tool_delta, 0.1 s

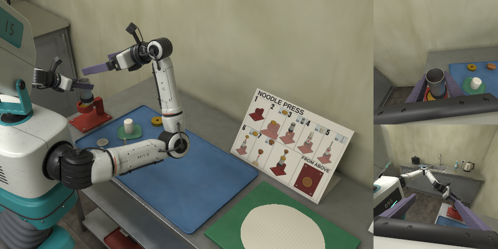R -297 598 1135, -83 40 38, 45 9 89, 128. L -453 866 1447, 51 53 67, 80 0 -60, 51. Base. Camera 1880, 0 60 80, 100 0 0

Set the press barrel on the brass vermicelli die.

R500500500 L496476503506500496490 B500500500
